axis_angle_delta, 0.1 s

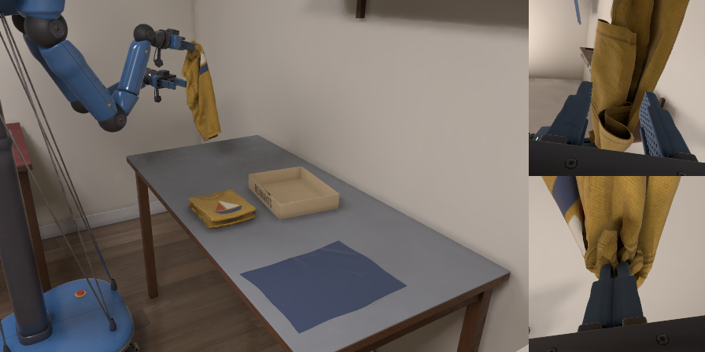R 617 15 1332, 91 33 -27, -34 94 0, 4. L 601 124 1165, 31 -95 -4, 95 31 0, 50. Base. Camera -100 -1728 1553, 48 79 -38, 86 -52 1

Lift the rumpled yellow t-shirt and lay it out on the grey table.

right position: 0.0 0.0 0.0; rotation: 0.53 -0.83 -0.19 0.1; gripper: 0.0
left position: 0.6 -1.2 0.7; rotation: -0.46 -0.22 -0.86 3.8
base: 0.0 0.0 0.0
